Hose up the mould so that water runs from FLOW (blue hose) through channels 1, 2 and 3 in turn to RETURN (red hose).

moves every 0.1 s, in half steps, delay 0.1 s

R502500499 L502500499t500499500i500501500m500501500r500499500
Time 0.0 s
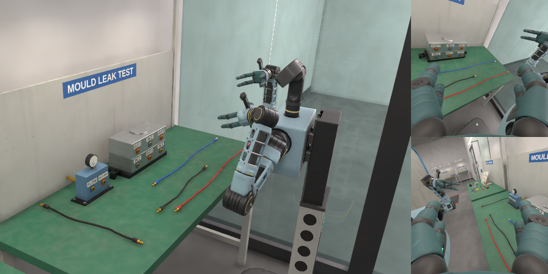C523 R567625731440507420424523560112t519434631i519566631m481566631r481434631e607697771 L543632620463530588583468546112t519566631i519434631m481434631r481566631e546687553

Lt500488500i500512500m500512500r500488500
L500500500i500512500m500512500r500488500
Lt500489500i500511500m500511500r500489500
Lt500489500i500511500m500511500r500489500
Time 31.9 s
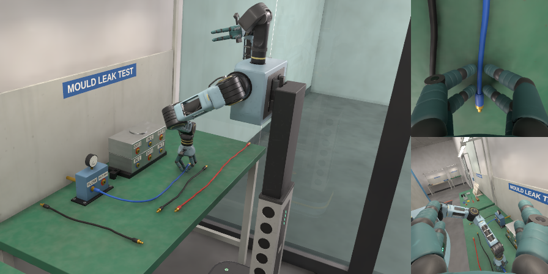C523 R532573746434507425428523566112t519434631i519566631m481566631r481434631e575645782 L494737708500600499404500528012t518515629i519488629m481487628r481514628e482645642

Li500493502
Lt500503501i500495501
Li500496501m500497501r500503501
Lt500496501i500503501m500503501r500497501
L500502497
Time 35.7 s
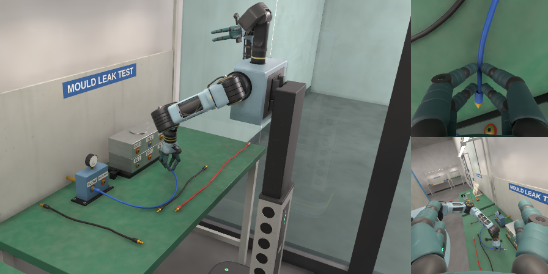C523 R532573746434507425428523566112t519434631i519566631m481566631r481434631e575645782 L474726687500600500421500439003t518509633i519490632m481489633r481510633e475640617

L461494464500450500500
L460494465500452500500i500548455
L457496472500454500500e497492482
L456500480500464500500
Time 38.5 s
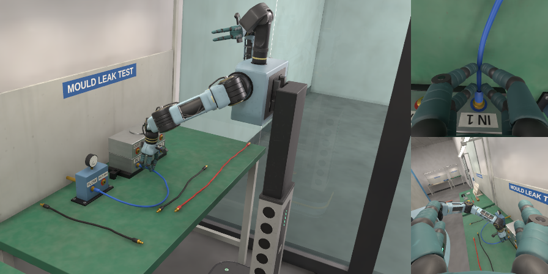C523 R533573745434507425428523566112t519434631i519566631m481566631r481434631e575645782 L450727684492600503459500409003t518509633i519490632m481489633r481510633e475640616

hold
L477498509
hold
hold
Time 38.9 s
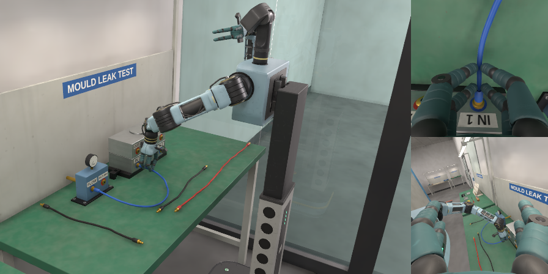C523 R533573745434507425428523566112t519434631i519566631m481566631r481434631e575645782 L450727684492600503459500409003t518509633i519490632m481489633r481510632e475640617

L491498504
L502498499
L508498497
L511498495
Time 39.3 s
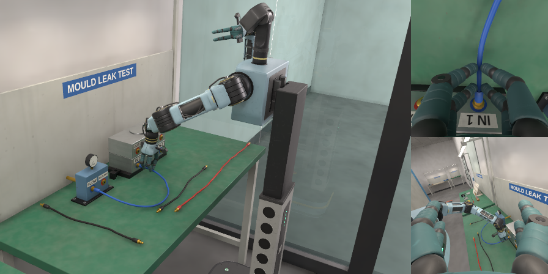C523 R533573745434507425428523566112t519434631i519566631m481566631r481434631e575645782 L450727684492600504459500409003t518509633i519490632m481489633r481510633e475640616

L509498496
hold
hold
hold
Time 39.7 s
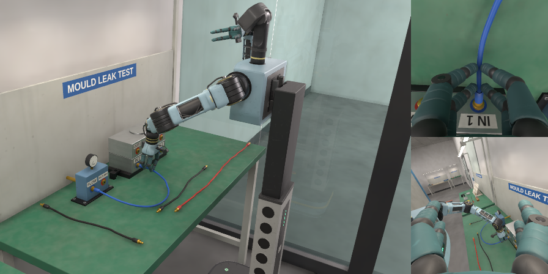C523 R531573746434507425428524566112t519434631i519566631m481566631r481434631e574645782 L451727684491600504459500409003t518509633i519490632m481489633r481510633e475640615

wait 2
Rt500512500i500488500m500488500r500512500 L502498499t500467476i500545461m500545461r500456461
L500498500t500486489i500524483m500525483r500476483
Rt500511500i500489500m500489500r500511500 Lt500511498i500493497m500493497r500508497
Rt500510499i500490499m500490499r500510499 L500496500t500520499i500479499m500481499r500520499
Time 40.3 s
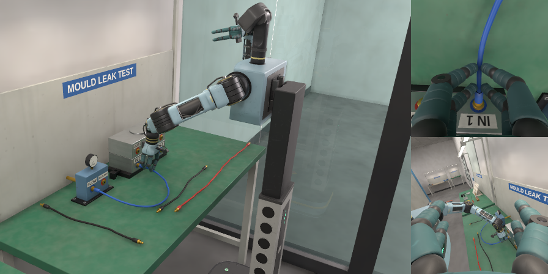C523 R532573745434507425428523566098t519443632i519558632m481558632r481442632e575645782 L451727684491600504459500409003t518510632i519491632m481489632r481510632e475640614

Rt500511500i500490500m500490500r500510500 L505482496t500522500i500475500m500478499r500523499
Rt500511500i500489500m500489500r500511500 L511466487501500502500t500514500i500483501m500483500r500517500
Rt500512500i500489500m500489500r500511500 L509450469506498508500t500504500i500493500m500493500r500506500e493470449
Rt500511500i500489500m500489500r500511500 L504438448510496517500i500499500m500499500
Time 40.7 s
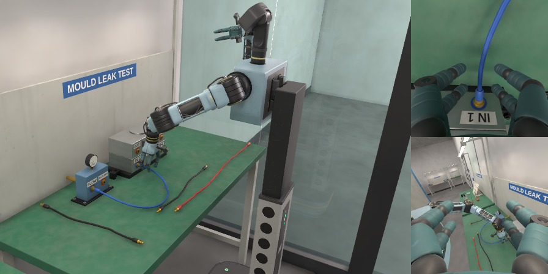C523 R532573746434507425428523566074t519456631i519546631m481546631r481454631e575645782 L451724684491600504459500409044t518531631i519470631m481471631r481530631e475639613

Rt500511500i500489500m500489500r500511500 L491440425515494528500
Rt500505500i500490500m500490500r500510500 L482446410520492535500
Rt500504500i500495500m500495500r500505500 L469450396520490538500
Rt500504499i500496499m500496499r500504499 L464448388516488535500
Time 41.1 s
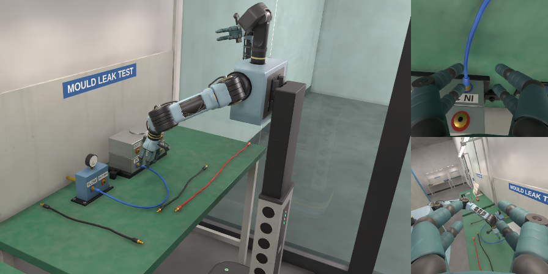C523 R532573745434507425428523565049t519468631i519534632m481534632r481466632e575645782 L450715674478597511462502408045t518531631i519469631m481469631r481530631e475632598

Rt500512497i500485496m500485496r500515496 L459446384511488529500
Rt500499500i500499500m500499500r500501500 L456442384505486524500
Rt500497501 L455442382501486522500
L455442382500486520500
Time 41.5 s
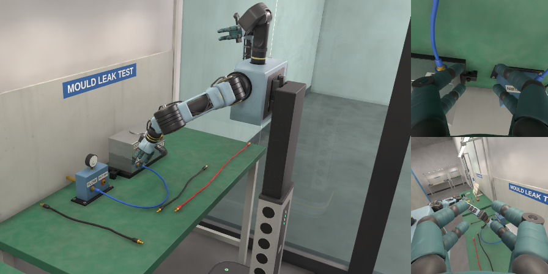C523 R532573745434507425428523566033t519476630i519524630m481524630r481476630e575645782 L443706656460590516468502405045t518531631i519469631m481469631r481530631e483625579

L455442382498486521500
Rt500499500i500501500m500501500r500499500 L456444384498486524500
L460448390497486527500
L464452403499486526500
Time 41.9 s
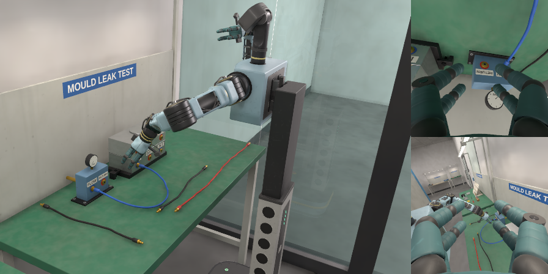C523 R532573745434507425428523566043t519471631i519530631m481530631r481470631e574645782 L435697636449585512475499403045t518531631i519469631m481469631r481530631e493617567

L472462424498490521500
L480474445499492516500
L488484469
L494492485
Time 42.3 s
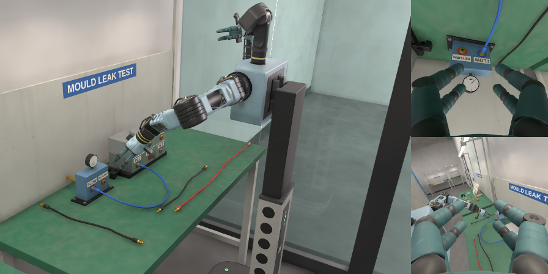C523 R532573745434507425428523566044t519470631i519530631m481530631r481470631e575645782 L430690622438578508481495402045t518531631i519469631m481469631r481530631e500612561

hold
hold
hold
hold
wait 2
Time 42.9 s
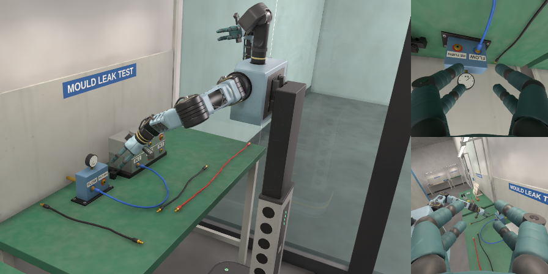C523 R532573745434507425428523566044t519470631i519530631m481530631r481470631e575645782 L429689621436577507483495402045t518531631i519469631m481469631r481530631e501611560

R506498498 L504498502
hold
hold
R504500499
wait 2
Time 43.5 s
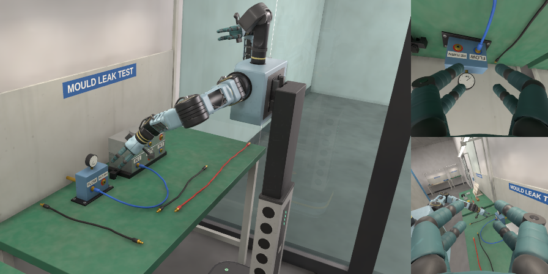C523 R532573745434507425428523566044t519470631i519530631m481530631r481470631e575645782 L429689621436577507483495402045t518531631i519469631m481469631r481530631e501611560

hold
R503500493496496495500
R502502482491490487500
R501502467482482476500
R499504451476474463500
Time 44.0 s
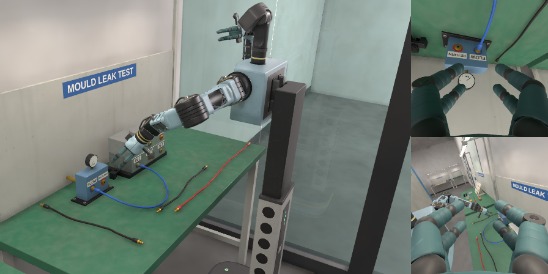C523 R532574743437508423427528563044t519470631i519530631m481530631r481470631e575645782 L429689621436577507483495402045t518531631i519469631m481469631r481530631e501611560

R500508438467466447500
R503510426461460432500
R506510419454452412500
R510510414450448393500e505490506
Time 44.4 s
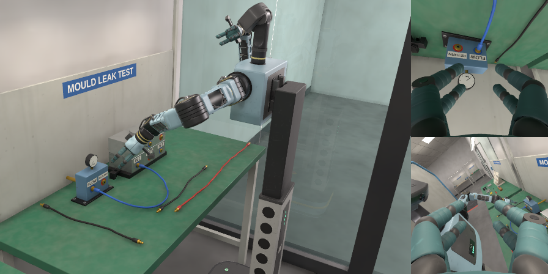C523 R532575733455509411431560541044t519470631i519530631m481530631r481470631e574644782 L429689621436577507483495402045t518531631i519469631m481469631r481530631e501611560

R510508414448442373500e506488508
R509506417447438351500e509490509
R503504426449436330500e507490507
R490504435451432309500e509492506
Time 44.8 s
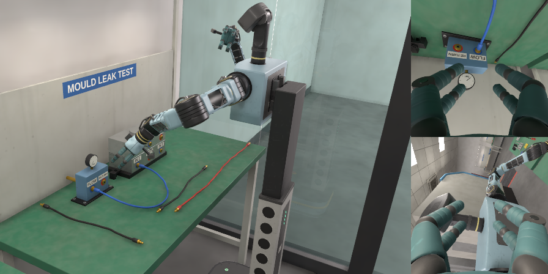C523 R534576720487502401475597506044t519470631i519530631m481530631r481470631e575643784 L429689621436577507483495402045t518531631i519469631m481469631r481530631e501611560

R473504445457426290500e509492506
R450512455459420273500e512494506
R424528463462414259500e515494507
R398556468462408246500e520494508
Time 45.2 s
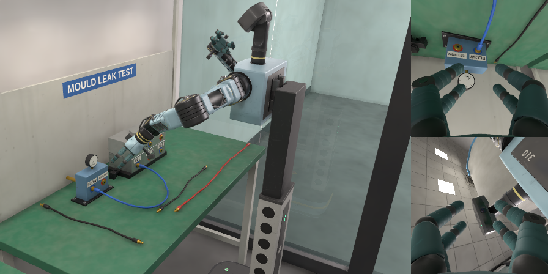C523 R529576709516468407588548498044t519470631i519530631m481530631r481470631e576641785 L429689621436577507483495402045t518531631i519469631m481469631r481530631e501611560

R376592471459402238500e522494506
R358640471451400230500e525496507
R345702466440408222500e522498504
R339772451438430219500e510504500
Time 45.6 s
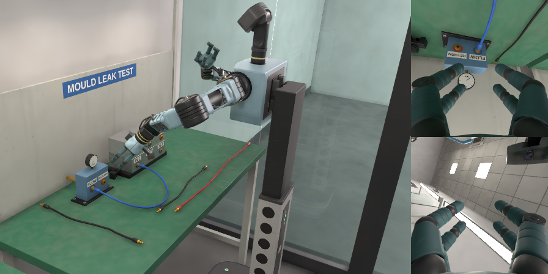C523 R508591704489438422547428550044t519470631i519530631m481530631r481470631e579641785 L429689621436577507483495402045t518531631i519469631m481469631r481530631e501611560

R358820433458464240500e490508493
R395832420491492279500e468514486
R441816422527506325500
R482788434553510361500
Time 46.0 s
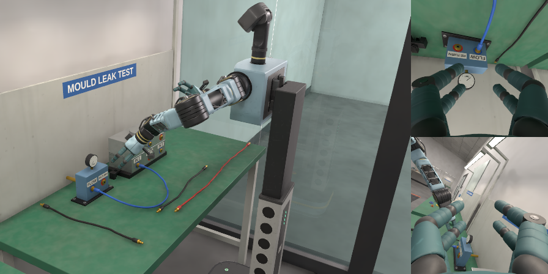C523 R485633695440470426443451566044t519470631i519530631m481530631r481470631e578643784 L429689621436577507483495402045t518531631i519469631m481469631r481530631e501611560

R516760451568506386500
R545732473577500402500e433510472
R567706494580496413500e435506471
R581676513579494421500
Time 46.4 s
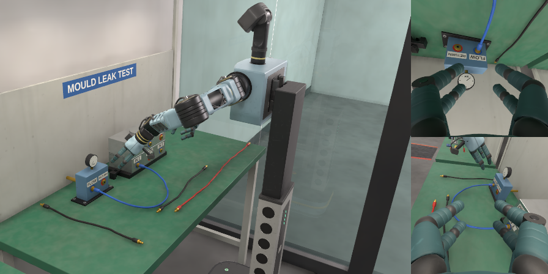C523 R485684686442546432420483557044t519470631i519530631m481530631r481470631e568645780 L429689621436577507483495402045t518531631i519469631m481469631r481530631e501611560

R588648530577492429500
R590620543573492437500
R586594551569492445500
R580570556563492454500
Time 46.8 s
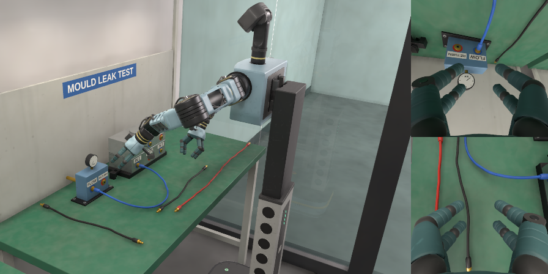C523 R500710691471586459413494548044t519470631i519530631m481530631r481470631e559646775 L429689621436577507483495402045t518531631i519469631m481469631r481530631e501611560

R570550556558492461500
R557532552550492467500
R546520546540494474500
R536512536530494481500
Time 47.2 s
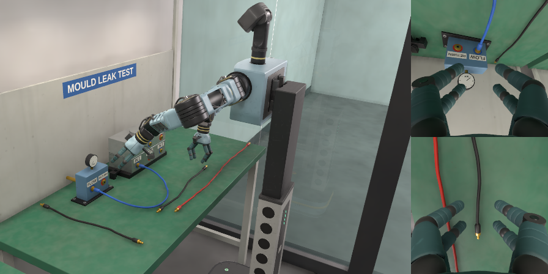C523 R510718699490598485410498544044t519470631i519530631m481530631r481470631e553646772 L429689621436577507483495402045t518531631i519469631m481469631r481530631e501611560

R523506525522496486500
R513502515
hold
R505500504
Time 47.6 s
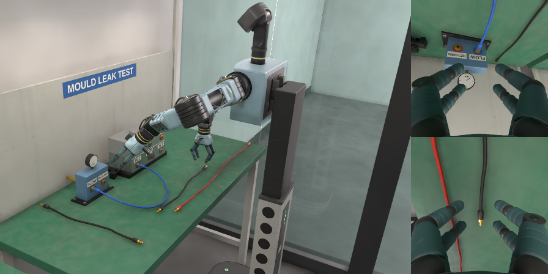C523 R515720704500600499409500541044t519470631i519530631m481530631r481470631e551645770 L429689621436577507483495402045t518531631i519469631m481469631r481530631e501611560

hold
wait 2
R500516500501502502500t500505500i500495500m500495500r500505500
R500536500501504502500
R497560500500506500500t500505500i500495500m500495500r500505500
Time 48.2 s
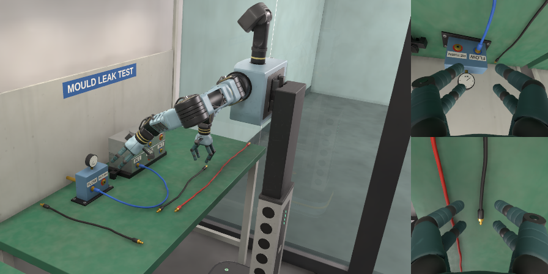C523 R515720705500600500409500541044t519470631i519530631m481530631r481470631e550645769 L429689621436577507483495402045t518531631i519469631m481469631r481530631e501611560

R497574500t500505500i500495500m500495500r500505500
R498572501498504501500t500504499i500494499m500494499r500506499
R501560502t500517494i500474490m500474490r500526490
R501544502t500507498i500490497m500490497r500510497
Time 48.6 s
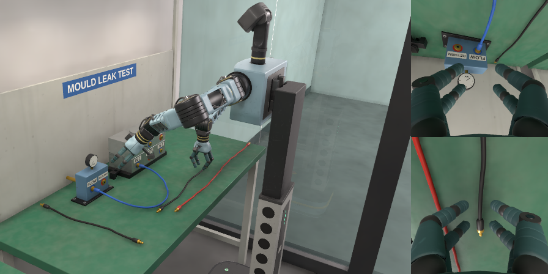C523 R514731704501600500410501544030t519477631i519523631m481523631r481477631e551650766 L429689621436577507483495402045t518531631i519469631m481469631r481530631e501611560

R504530502t500515495i500478491m500478491r500522491
R503516500t500492503i500512504m500512504r500488504
Rm500514505r500486505
Ri500518506m500517505r500484505
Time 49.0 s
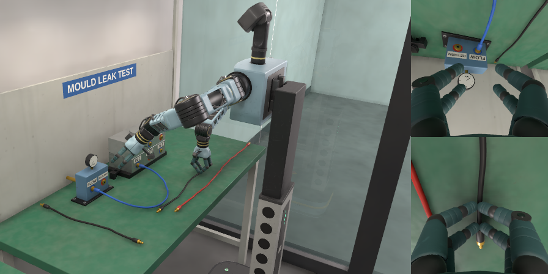C523 R514737705500600500410500544000t519490627i519505625m481507626r481492626e552652764 L429689621436577507483495402045t518531631i519469631m481469631r481530631e501611560

R501502502500500500500m500508502r500488503
Rt500497501i500504501m500505501r500495501
Rt500498501m500503501r500497501
Rt500503501i500497501m500497501r500503501
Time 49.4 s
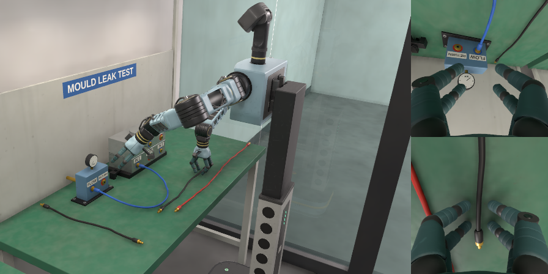C523 R514737705500600500410500544024t519480630i519520630m481520630r481479630e552652764 L429689621436577507483495402045t518531631i519469631m481469631r481530631e501611560

hold
Rt500505500i500496500m500496500r500505500
Rt500506500i500495500m500495500r500506500
Rt500506500i500495500m500495500r500506500
Rt500505500i500495500m500495500r500505500
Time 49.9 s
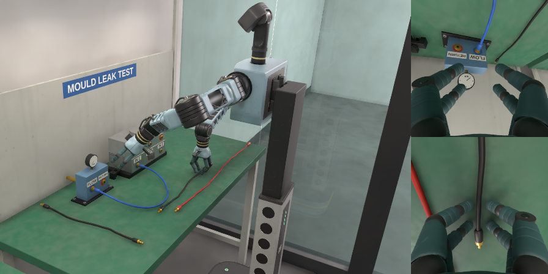C523 R514737705500600500410500544017t519484631i519517631m481518631r481482631e552652764 L429689621436577507483495402045t518531631i519469631m481469631r481530631e501611560

Rt500506500i500495500m500495500r500505500
Rt500506500i500495500m500495500r500506500
Rt500506500i500495500m500495500
Rt500506500i500494500m500495500r500506500
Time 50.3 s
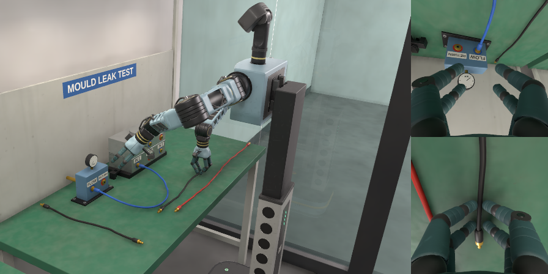C523 R514737704500600500410500544006t519490631i519512631m481513631r481487631e552652764 L429689621436577507483495402045t518531631i519469631m481469631r481530631e501611560

Rt500507499m500494499r500506499
R501506502t500508499i500492499m500493499r500507499
Rt500504499i500497499r500508499
Rt500511495i500485494m500487495r500514494
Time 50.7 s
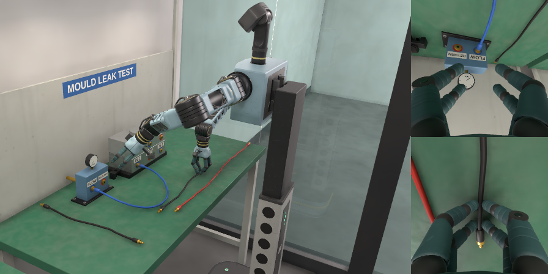C523 R514737704500600499410500544004t519491633i519512633m481511632r481489632e552652764 L429689621436577507483495402045t518531631i519469631m481469631r481530631e501611560

Rt500525486i500466479m500467480r500533479
Rt500535475i500453460m500454461r500546460
R501498502t500537471i500450454m500452455r500549454
R501484502e493490507
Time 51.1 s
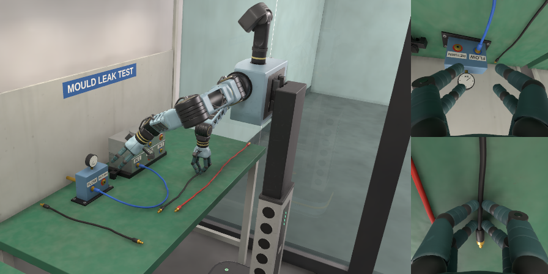C523 R514737704500600500410501544003t519492633i519511633m481511633r481490633e552652764 L429689621436577507483495402045t518531631i519469631m481469631r481530631e501611560

R498466504501494502500
R493452507501484502500
R488454511500472500500
R481466514500464500500
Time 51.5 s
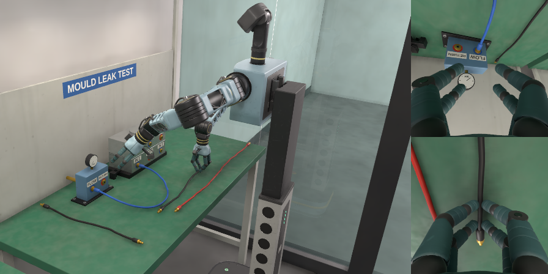C523 R514734705500600500410500543003t519492633i519511633m481511632r481490633e551650766 L429689621437577507483495402045t518531631i519469631m481469631r481530631e501611560

R476478515500456500500
R473486517500454500500
R472490520500452500500
R474492519500452500500
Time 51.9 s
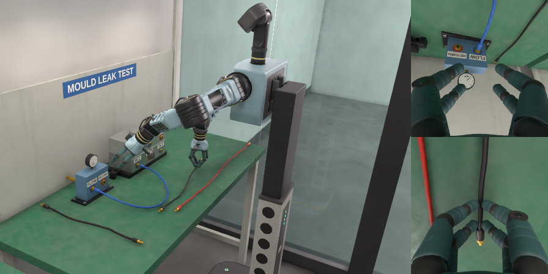C523 R510728707500600500402500520003t519492633i519511633m481511632r481490633e548646767 L429689621436577507483495402045t518531631i519469631m481469631r481530631e501611560

R475492520500452500500e481476501
R475494520500452500500e481476501
R474494522500452500500
R474496522500452500500
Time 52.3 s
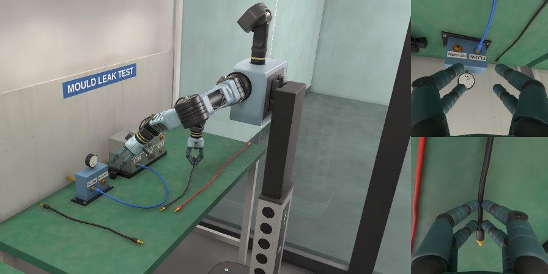C523 R505727710500600500400500496003t519492633i519511633m481510632r481490633e546642768 L429689621436577507483495402045t518531631i519469631m481469631r481530631e501611560

R474496522500452500500
R474498522500452500500
R474498522500452500500
R475498523500452500500
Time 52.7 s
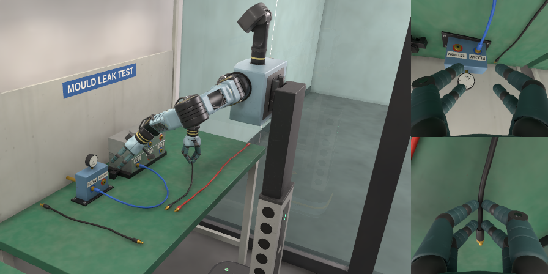C523 R500726714500600500406500466003t519492633i519511633m481510632r481490633e544640768 L429689621436577507483495402045t518531631i519469631m481469631r481530631e501611560

R473496524500452500500
R473496524498452501500
R473496524498452501500
R473494527501452502500e488482497
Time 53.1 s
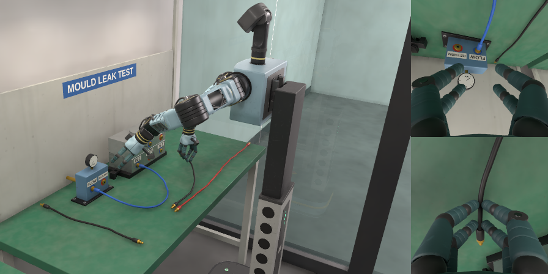C523 R495726717501600500419500442003t519492633i519511633m481510632r481490633e542638768 L429689621436577507483495402045t518531631i519469631m481469631r481530631e501611560

R473494527501452502500e486484495
R472494525500452500500e486484495
R469496525500454500500e487488492
R467498526500458500500
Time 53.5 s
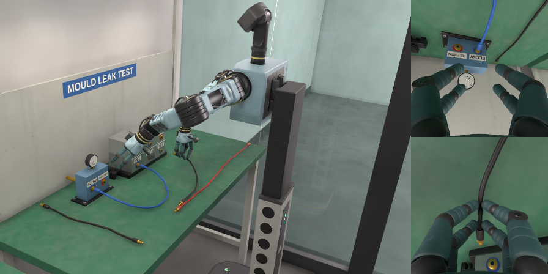C523 R490726721500600500437500422003t519492633i519511633m481511632r481490633e540635767 L429689621436577507483495402045t518531631i519469631m481469631r481530631e501611560

R465502527500468500500r500548454
R466506525500480500500
R473506517
hold
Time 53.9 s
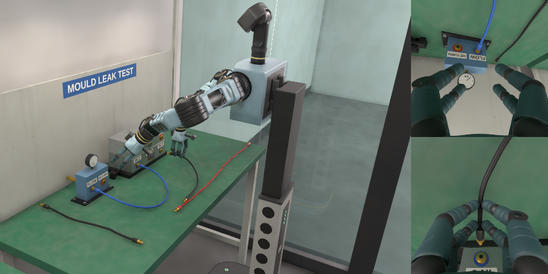C523 R485726725501600500453500412003t519492633i519511633m481511632r481490633e538634766 L429689621436577507483495402045t518531631i519469631m481469631r481530631e501611560

R496500505500498503500
hold
hold
R503498500500500500500
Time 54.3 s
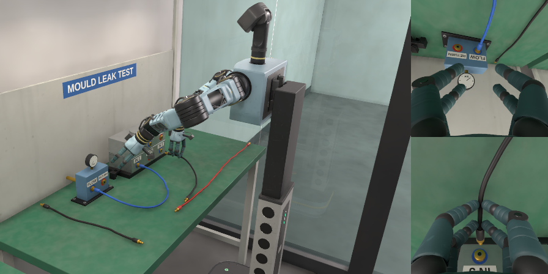C523 R482726727500600500455500410003t519492633i519511633m481511632r481490633e538635765 L429689621437577507483495402045t518531631i519469631m481469631r481530631e501611560

hold
hold
hold
hold
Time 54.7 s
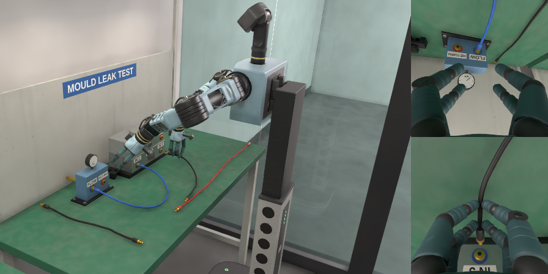C523 R482726727500600500455500410003t519492633i519511633m481511632r481490633e538635765 L429689621436577507483495402045t518531631i519469631m481469631r481530631e501611560

hold
hold
hold
hold
hold
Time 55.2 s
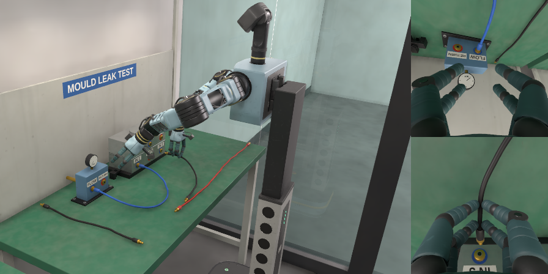C523 R482726726500600500455500411003t519492633i519511633m481511632r481490633e538635765 L429689621436577507483495402045t518531631i519469631m481469631r481530631e501611560

hold
hold
hold
hold
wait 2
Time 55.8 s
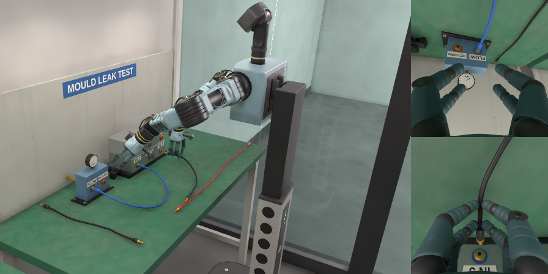C523 R482726726500600500455500410003t519492633i519511633m481511632r481490633e538635765 L429689621436577507483495402045t518531631i519469631m481469631r481530631e501611560

hold
hold
hold
hold
